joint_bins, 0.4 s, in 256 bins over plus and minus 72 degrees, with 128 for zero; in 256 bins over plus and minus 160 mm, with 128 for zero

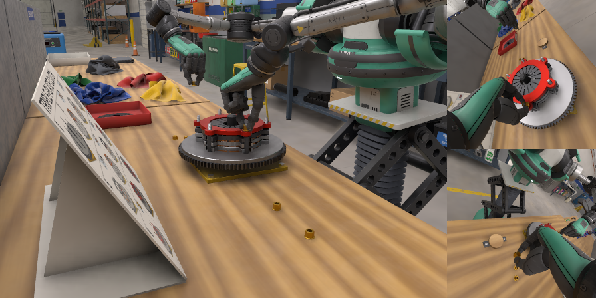R joints 88 60 -71 84 121 -108 -98, 450 -290 160, 0 1 -100, -64 76 1, 1, tips 15 35 124, 16 57 126, 7 45 63, -10 43 56, -22 42 50. L joints 120 54 -117 116 110 -41 -21, 451 84 120, 1 0 -100, -32 95 0, 0, tips 17 -37 124, 16 -60 126, 7 -45 63, -10 -42 56, -22 -42 51. Torso joints 231. Base. Camera 796 821 342, -35 -88 -32, -93 37 -1

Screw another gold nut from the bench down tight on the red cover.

129 128 128 128 128 128 129 1 128 128 128 128 128 128 128 128 128 128 128 128 128 128 128 111 110 147 97 161 84 45 1 127 128 129 128 128 128 128 128 128 128 127 128 128 128 128 126 128 128 128
